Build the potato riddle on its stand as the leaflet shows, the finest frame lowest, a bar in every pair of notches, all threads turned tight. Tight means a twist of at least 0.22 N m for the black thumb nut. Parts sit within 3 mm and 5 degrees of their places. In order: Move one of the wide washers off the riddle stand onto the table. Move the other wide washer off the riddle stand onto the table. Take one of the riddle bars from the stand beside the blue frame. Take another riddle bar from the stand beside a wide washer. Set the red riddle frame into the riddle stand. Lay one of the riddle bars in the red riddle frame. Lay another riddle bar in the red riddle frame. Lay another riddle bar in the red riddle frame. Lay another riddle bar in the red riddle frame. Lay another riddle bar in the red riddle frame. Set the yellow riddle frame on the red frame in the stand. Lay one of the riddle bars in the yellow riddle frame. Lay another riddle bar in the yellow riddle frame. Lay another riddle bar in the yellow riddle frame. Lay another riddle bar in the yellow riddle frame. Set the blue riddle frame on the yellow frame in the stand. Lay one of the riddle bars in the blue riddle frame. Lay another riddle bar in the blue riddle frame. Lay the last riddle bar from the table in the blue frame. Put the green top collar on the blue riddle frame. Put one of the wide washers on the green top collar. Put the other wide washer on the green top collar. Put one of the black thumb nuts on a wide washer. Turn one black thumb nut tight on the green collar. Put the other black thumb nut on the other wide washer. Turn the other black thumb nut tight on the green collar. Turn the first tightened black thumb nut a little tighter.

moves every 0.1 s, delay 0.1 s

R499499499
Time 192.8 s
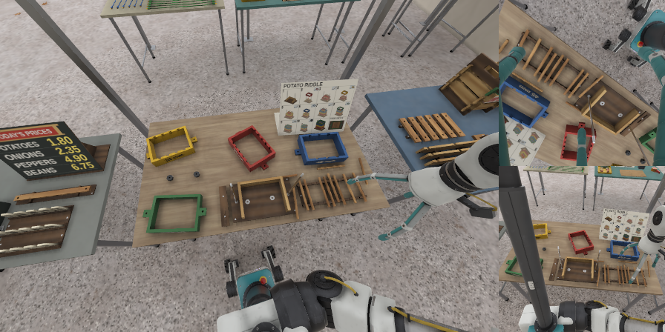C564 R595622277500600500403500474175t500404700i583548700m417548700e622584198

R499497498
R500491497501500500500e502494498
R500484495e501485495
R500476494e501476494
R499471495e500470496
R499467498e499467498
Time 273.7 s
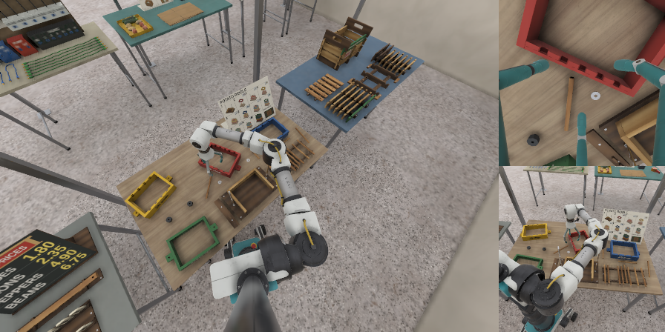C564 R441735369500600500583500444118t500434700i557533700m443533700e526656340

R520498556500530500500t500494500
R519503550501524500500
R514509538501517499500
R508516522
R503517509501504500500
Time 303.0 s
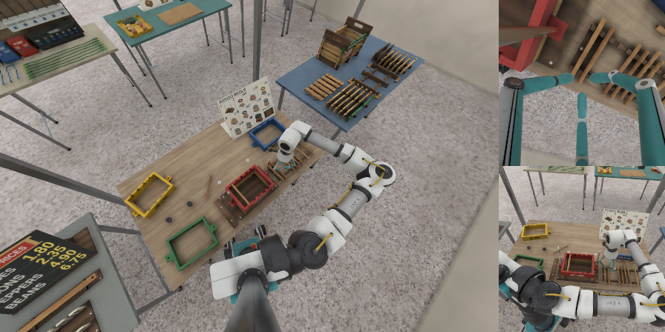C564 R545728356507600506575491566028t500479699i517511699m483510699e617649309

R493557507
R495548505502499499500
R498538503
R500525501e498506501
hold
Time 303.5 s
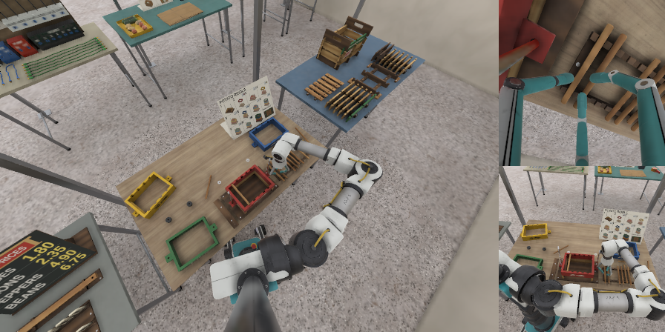C564 R544749359509599508574488566028t500479699i517511699m483510699e613656313

hold
R499500499
hold
hold
Re500497500
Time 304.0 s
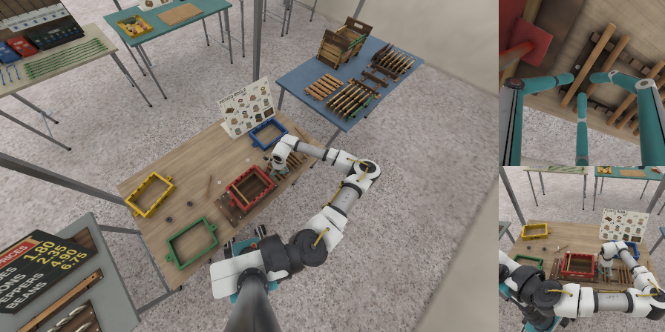C564 R544751359509599508574488566028t500479699i517511699m483510699e613656314

R499498499e498490502
Re497483503
Re495480504
Re496479503
Re494479504
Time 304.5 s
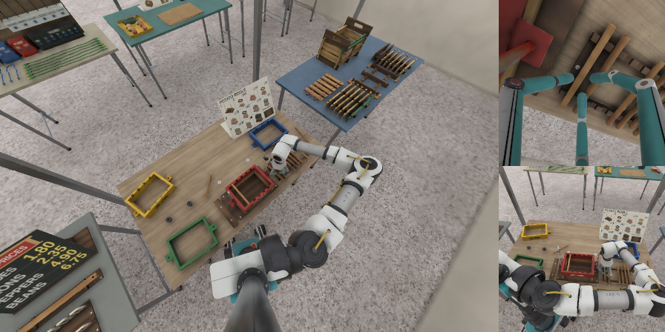C564 R543751360509599508574488566028t500479699i517511699m483510699e611649315

Re495479503
hold
hold
hold
hold
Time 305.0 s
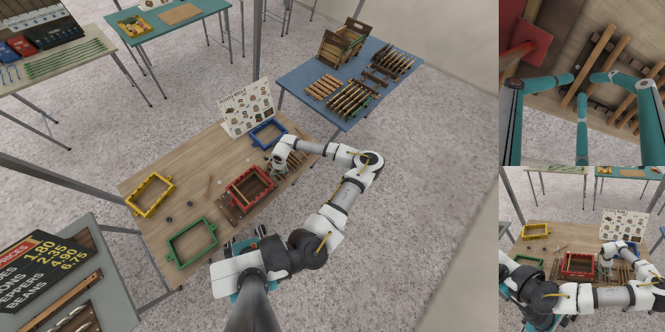C564 R544751360509599508574488566028t500479699i517511699m483510699e610643317

hold
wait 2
R502505500500501500500
R503512500
R504516500500501499500
R502515500
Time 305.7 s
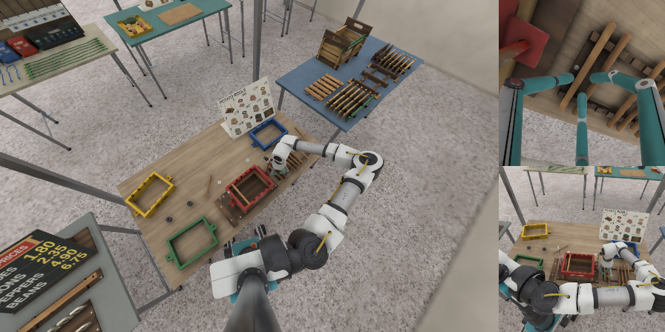C564 R545754360509599508575488565028t500479699i517511699m483510699e609645317

R500509499
hold
R500500499
R500499499
hold
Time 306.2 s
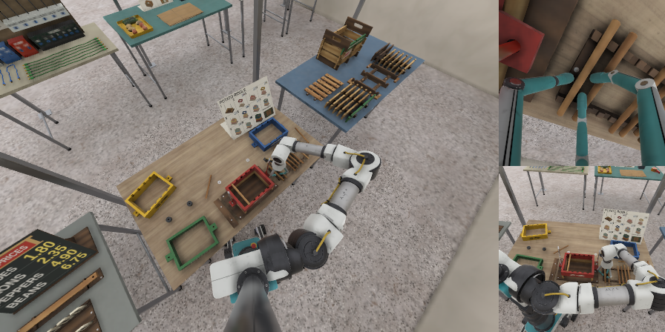C564 R545757360510599508575487565028t500479699i517510699m483510699e609646318

Rt500503500i498499500m502499500
Rt500505500i497498500m504498500
Rt500505500i497498500
Rt500505500i497498500m504498500
Rt500501500i497498500m504497500
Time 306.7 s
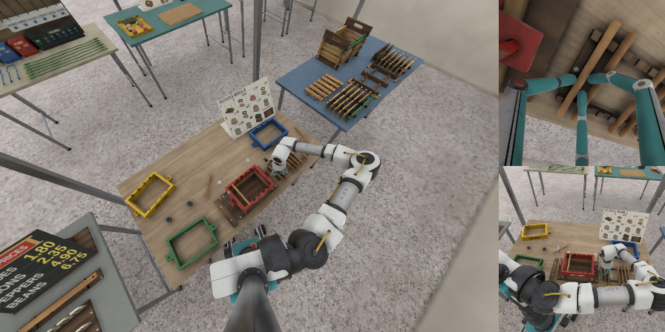C564 R545757360510599508575487565019t500484700i514508699m487508699e609646318

Rt500499500i497498500m504497500
Ri496498500m504497500
Ri496498500m504497500
Rm504497500
Ri496498501m499500500
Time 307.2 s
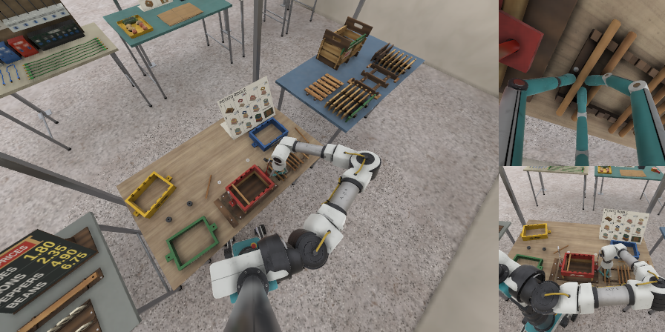C564 R545757360510599508575487565012t500482700i509506699m492505700e609646318

Ri496497500
Ri496497500
Rt500502499i498498499m502499499
Rt500505498i495496497m506497498
R499497499
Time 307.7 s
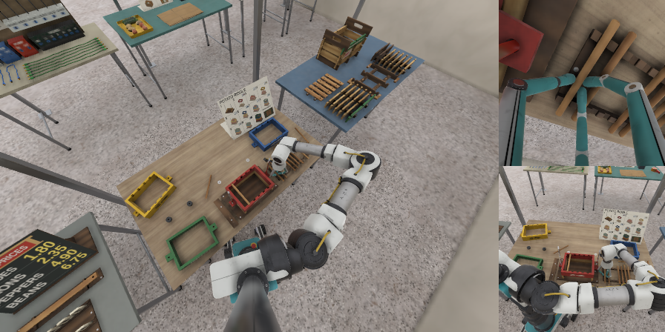C564 R545757360510599508575487565009t500483699i506504700m492505699e609646318

R498487499i496497498
R496476500t500504499
R489465510500500501500
R481461521
R474459531499500501500
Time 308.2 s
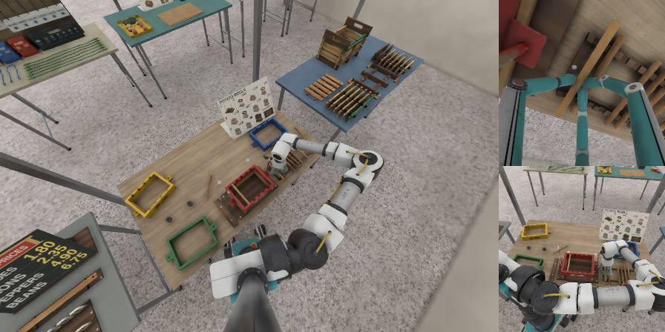C564 R542747364509599508575488565008t500483699i505505699m494505699e608643318

R470458535
R466457535499500501500
R462458531499500502500
R455463520499500502500
R449468507499500502500e464485518
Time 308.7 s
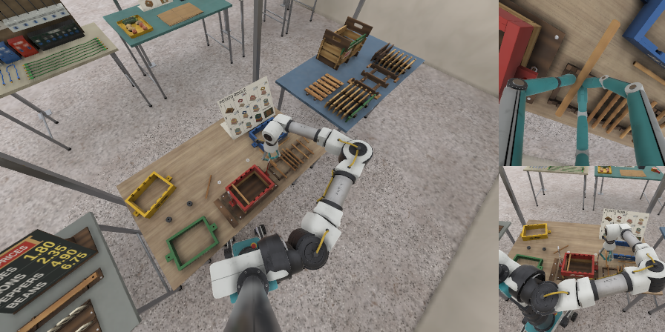C564 R527730377507600505575491565008t500483699i505505699m494505699e595637327

R445477490499500502500
R445485477499500502500
R448492465499500502500
R452496457499500502500
R460498450499500502500
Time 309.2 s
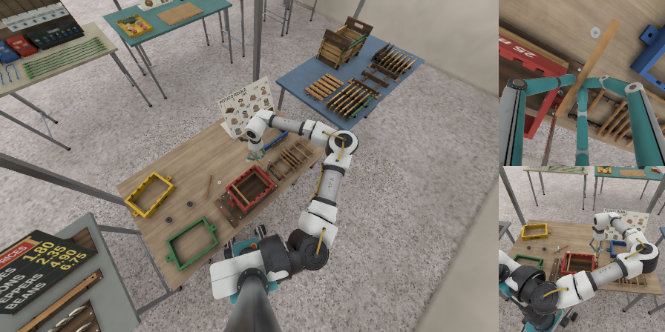C564 R504723367504600504575494565008t500483699i505505699m494505699e581632332

R468499445498500502500e490495503
R479499440498500502500e496495500
R489499437498500502500i498496499e504494497
R499500435498500502500
R505500437
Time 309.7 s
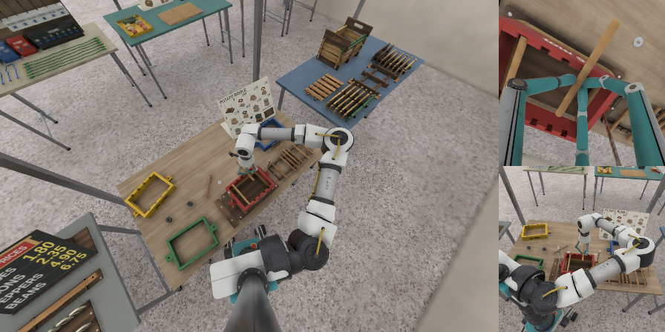C564 R495723342502600502575497566008t500483699i505504699m494505699e580629333

R507502442
R507504451499500501500
R504510467
R502516483e503507501
R500514494e501507502
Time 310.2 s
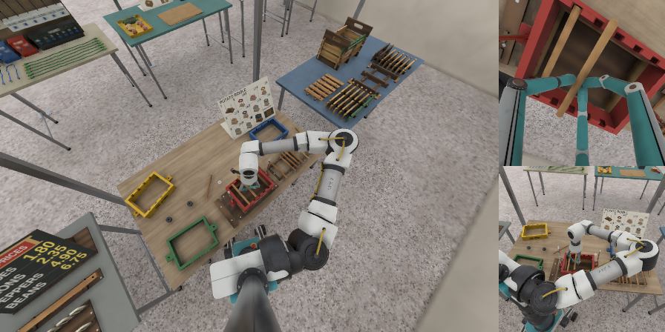C564 R497726324500600501576499566008t500483699i505504699m494505699e582630332

R499507498499500500500e501503500
R499501499499500500500
R500500498
hold
hold
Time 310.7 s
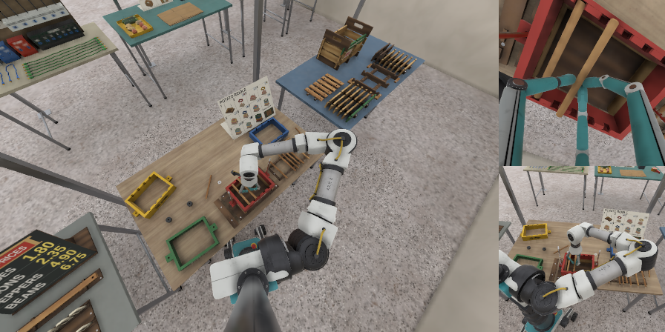C564 R498728323500600500576500566008t500483699i505504699m494505699e582630332

R498499496501500501500
R496500495502501502500
R494502494
R494503494
R495503495
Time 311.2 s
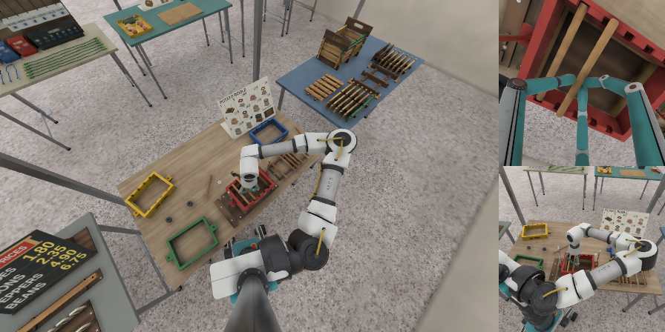C564 R496729322498600502576500565008t500483699i505504699m494505699e581630333

R497503497
R499504498
R500505499
R500506499
R499506499
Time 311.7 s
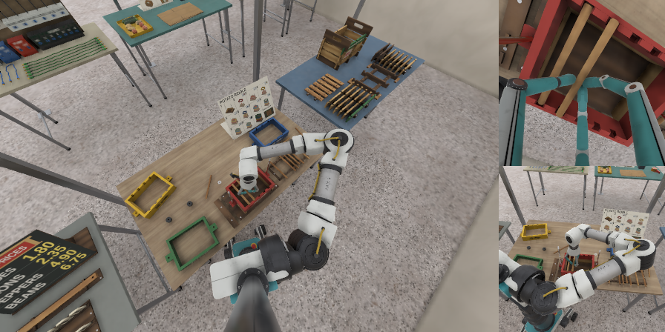C564 R496731321498600502576500565008t500483699i505504699m494505699e580631333

R499504499
R499502499
Ri496496498m502497499
hold
hold
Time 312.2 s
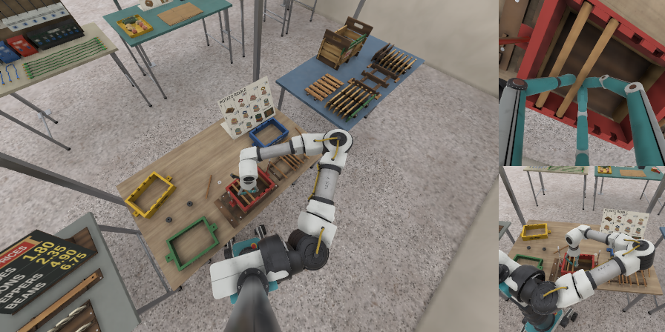C564 R496733321498600502576500565008t500483699i505504699m494505699e580632334

Rt500502500i498498500m501499500
Rt500501500i501500500m500501500
Rt500499500i501501500m499501500
Rt500498500i502501500m498501500
Rt500498500i502501500
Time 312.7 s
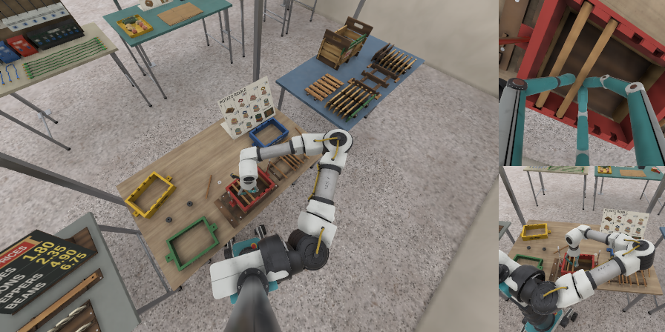C564 R496733321498600502576500565011t500481700i506505699m493506699e580632334

Rt500497500i503501500m497501500
Rt500495500i510505500m491504500
Rt500497500
Rt500501500i507503500
Rt500503500i503501500m497501500
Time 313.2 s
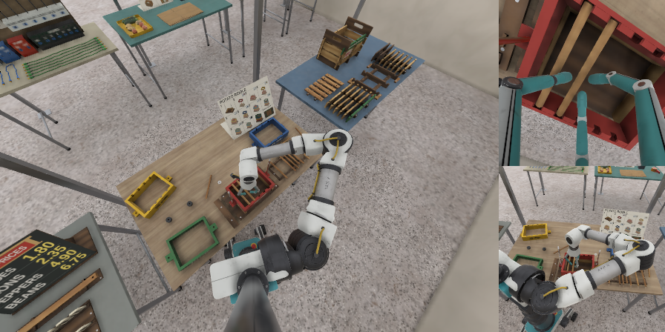C564 R496733321498600502576500565028t500477700i516510699m484510699e580632334

R500493498
R500482498
R511477497
R530481496
R549489495e558502470
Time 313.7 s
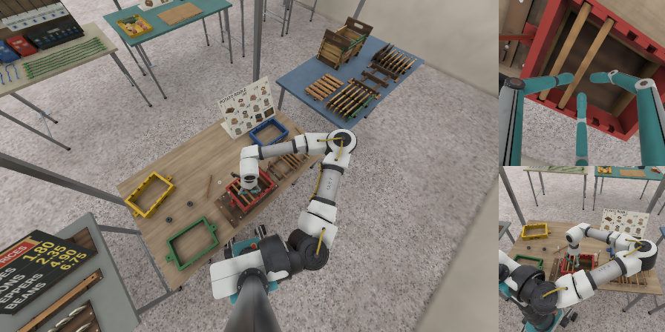C564 R500727321498600502576500565028t500479700i518510699m482510699e586630331

R560495495e568508461
R563497500500500499500e569513455
R563499508e566519450
R561499518
R558499525499499498500
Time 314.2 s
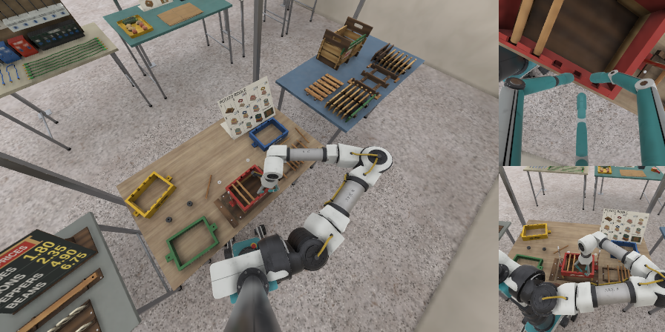C564 R526726323498600502576500565028t500479700i518511699m482510699e614636311

R554499532
R551499537
R548500541
R545503545
R538509548e505506491
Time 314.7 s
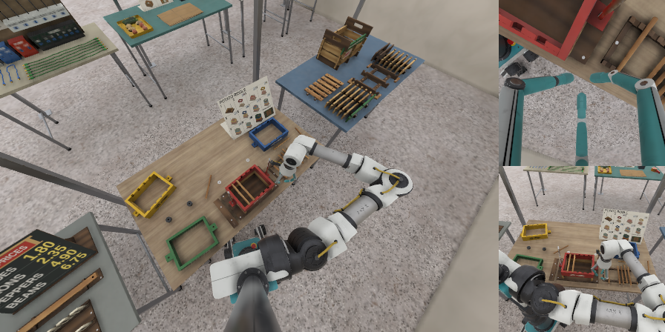C564 R549726340499600500575501566028t500479700i518511699m482510699e626645296

R527516552500500499500e495498507
R510524551
R492532547
R480537539501500499500
R475536531
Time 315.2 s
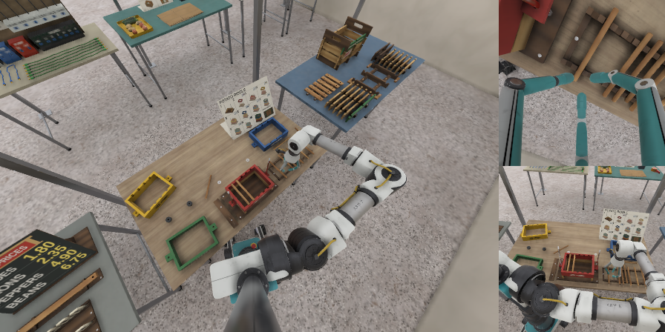C564 R553738361500600499575501566028t500479700i518511699m482510699e619643306

R479533522
R487529512
R494521504501500500500
R498511500
hold
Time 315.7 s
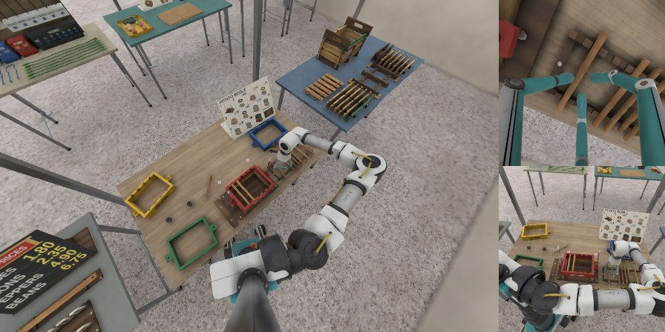C564 R548750367500600500575500566028t500479700i518511699m482510699e612646314

hold
hold
R499506498
R499512498
R500516498
R500515498
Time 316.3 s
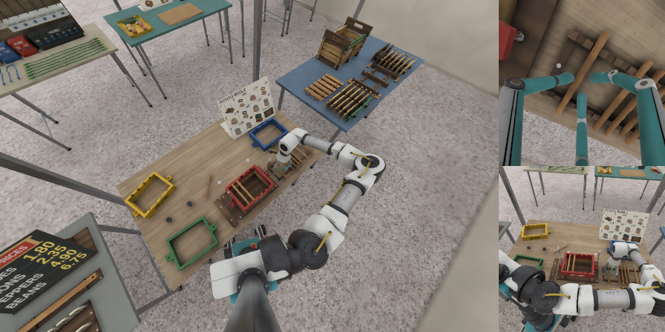C564 R548753367500600500575500566028t500479700i518511699m482510699e612647315

R500509498
R499504498
hold
hold
hold
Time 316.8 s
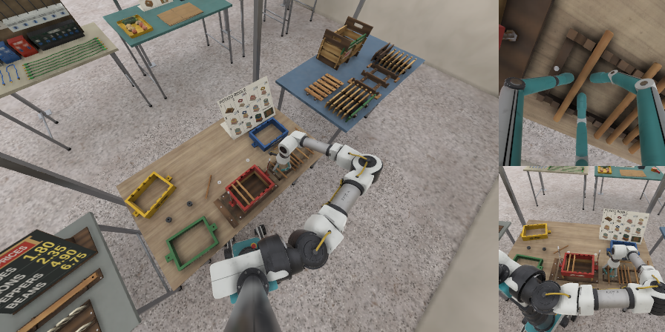C564 R548757367500600500575500566028t500479700i518511699m482510699e611648315

Rt500506500i496497500m504498500
hold
Rt500506500i496497500
Rt500506500i496498500m503498501
Rt500501499i496498500m503498500
Rt500500499i500499500m504498500
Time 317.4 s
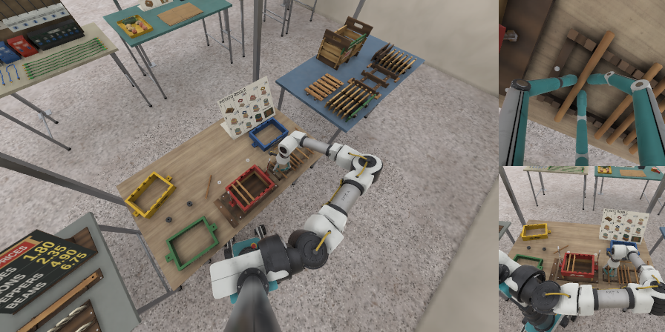C564 R548757367500600500575500566016t500486700i512508700m487508700e611648315

Ri501500500m505497500
Rt500503499i497498499m502499499
Rt500505499i494496498m503497498
hold
R499493499i497497499
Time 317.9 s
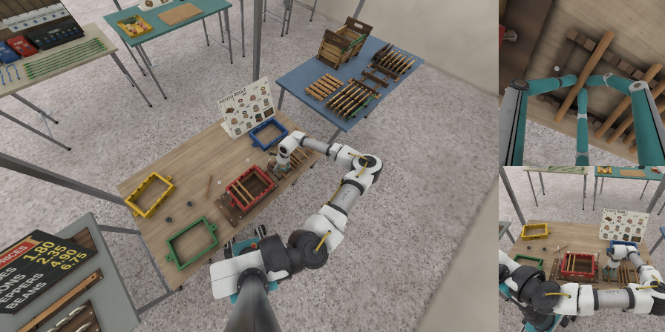C564 R548757367500600500575500566012t500485700i509506699m490507699e611648315

R499482498i500498500e504494496
R500471491e508490491
R503465478e518490481
R505462464e525492472
R507462454e529497467
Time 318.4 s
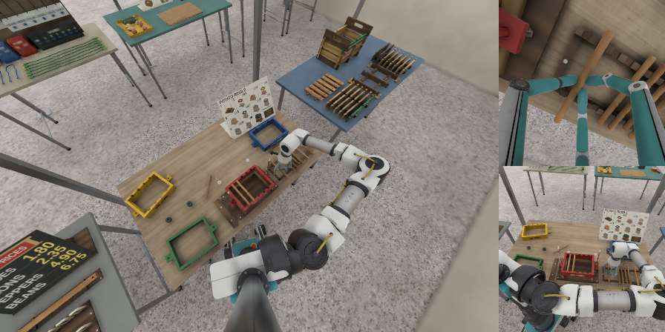C564 R549745361500600500575500566013t500485700i510507699m490507699e617644309

R506461451e529500464
R504462448e525502464
R498463448i499497499m501497499e520501470
R489465449
R476470452
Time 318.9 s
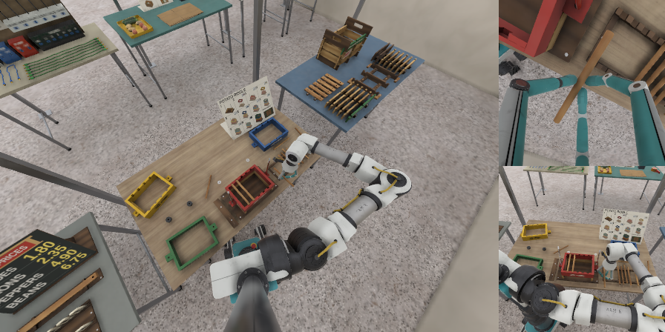C564 R549730339500600501575499566012t500485700i509506699m490507699e626644296

R464477457
R452484464
R445491472e466476540
R440496479
R438498485
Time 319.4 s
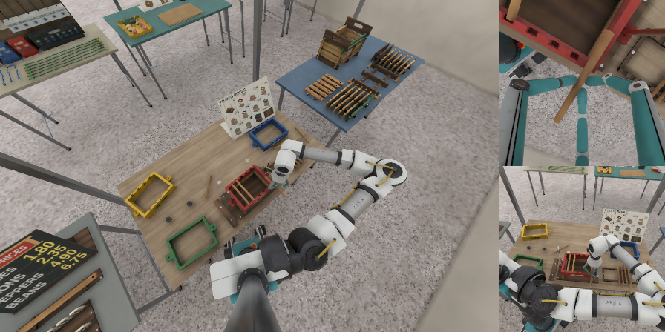C564 R529723325501600501575499566012t500485700i509506699m490507699e614635310

R438499493
R440499504
R447500515e452491531
R458502525e463496522
R473508524e476503514
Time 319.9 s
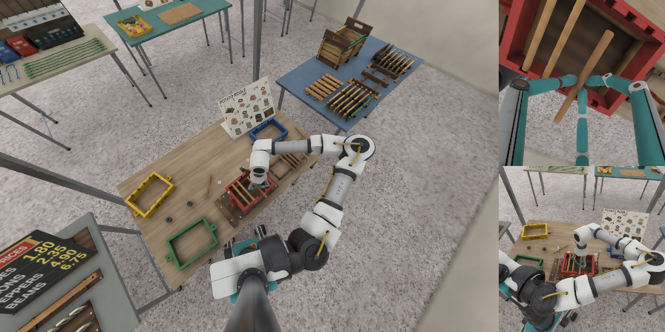C564 R506724327501600500575499566012t500485700i509506699m490507699e591629328

R486515516e490509508
R495516506e497510504
Re500507501
hold
hold
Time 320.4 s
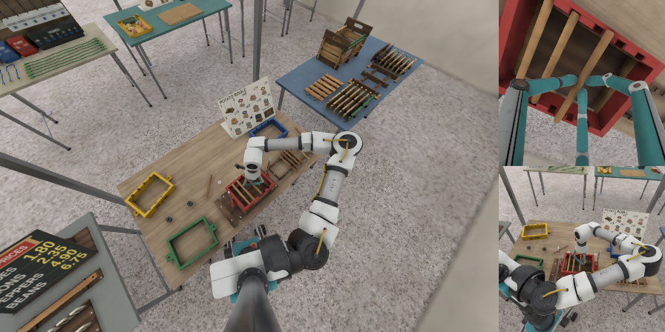C564 R502729332500600500575500566012t500485700i509506699m490507699e587631330

hold
hold
R497500495501500501500
R495500492501501502500
R494501491
R494502493501500501500
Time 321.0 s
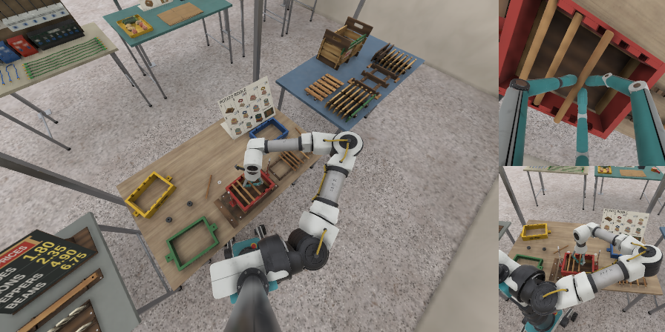C564 R501729330499600501576500565012t500485700i509506699m490507699e587631330

R495503496
R497504497
R499504498
R499505498
R499506499
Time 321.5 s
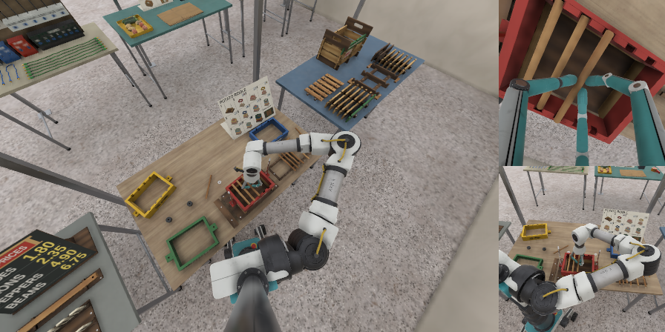C564 R500731329498600501576500566012t500485700i509506699m490507699e586632331

R499506499
R500504499
R500502499
hold
hold
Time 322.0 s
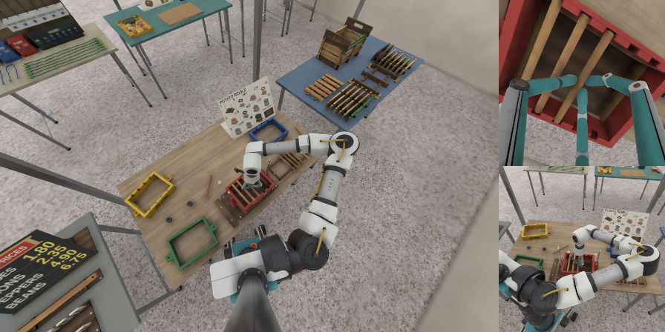C564 R500733329498600501576500566012t500485700i509506699m490507699e585633331

hold
Rt500504499i500497500m500498500
Rt500501500i500499500m500499500
Rt500499500i501500500m499500500
Rt500499500i501501500m499501500
Rt500498500i502501500m498501500
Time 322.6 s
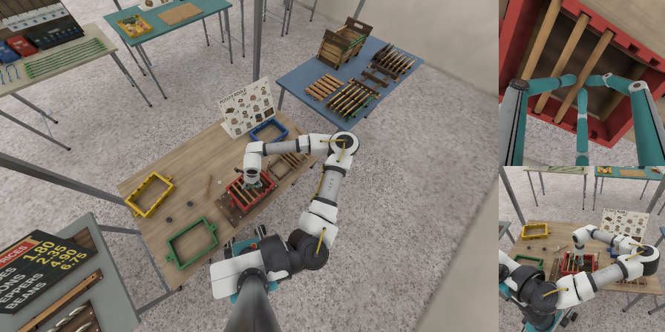C564 R500733329498600501576500566015t500484700i510507699m490507699e585633331

Rt500498500i503502500m497501500
Rt500495500i506503500m495502500
Rt500497499m495502500
Ri504502500
hold
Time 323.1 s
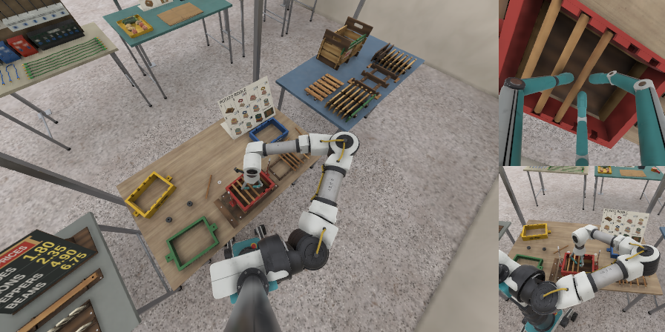C564 R500733329498600501576500566027t500479699i517511699m483510699e585633331

R499497499i501500500m499501500
R499487499
R499478503
R498478520501500498500e502488497
R496485540502501497500
R495493556503500496500
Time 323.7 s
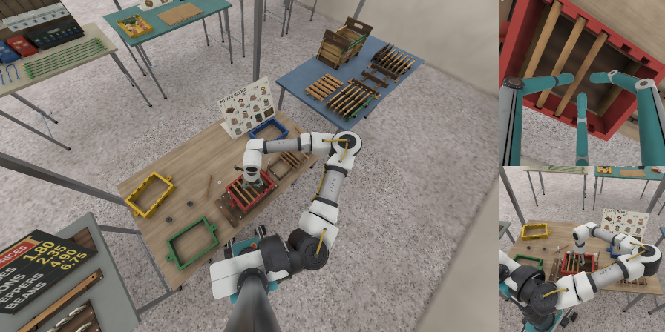C564 R500727334499600502576499565028t500479699i517510699m483511699e585630331

R496497562503500496500
R502498564504500495500
R509498562505500494500e488500505
R523498555506500494500e499499500
R537498546506500494500e513497494
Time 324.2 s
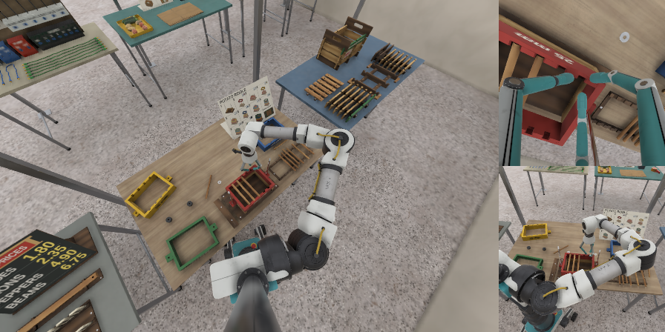C564 R501726361507600506575491565028t500479699i517510699m483511699e579631333

R551500533506500494500
R558501523506500494500
R562506513506500494500
R562510509505500493500
R561517507505500493500
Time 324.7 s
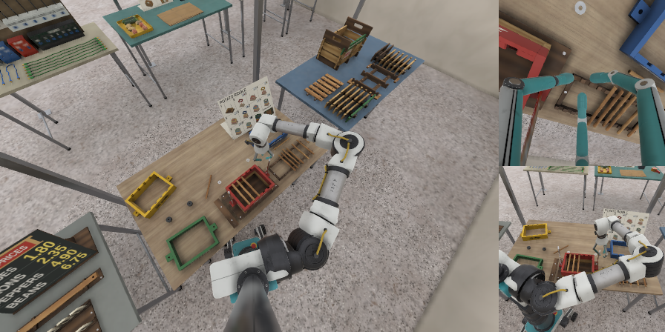C564 R525728375515598515574479564028t500479699i517510699m483511699e593632327

R559523506505500493500e531511482
R556529504504500494500e532519482
R553532503504500495500e531524482
R548532502503500496500
R541531502503500497500
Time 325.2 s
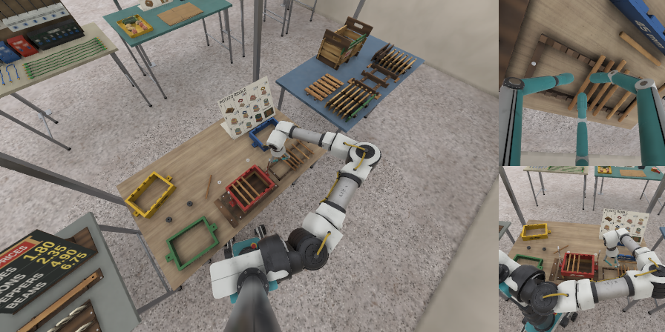C564 R551739378523595521572469562028t500479699i517510699m483511699e606639319

R529527503
R517524503501500498500
R507515502
R502507501
hold
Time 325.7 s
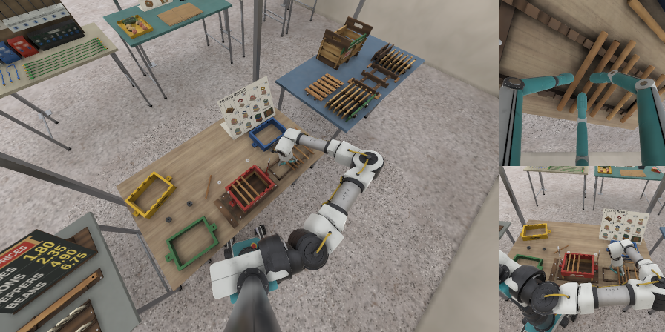C564 R562750379526594522571466562028t500479699i517510699m483511699e609643317

hold
hold
R500505500
R502511501
R503516502
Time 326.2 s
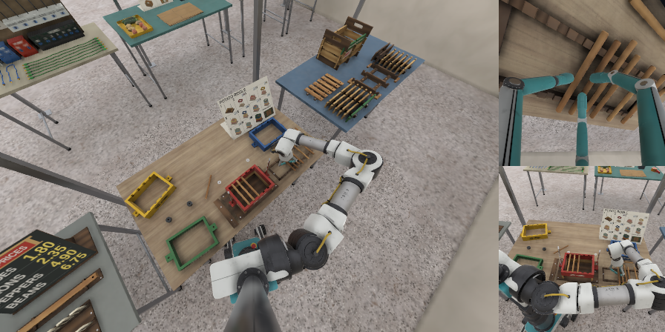C564 R562751380526594522571466562028t500479699i517510699m483511699e608644318

R503514502
R502509501501500501500
R501503500
hold
hold
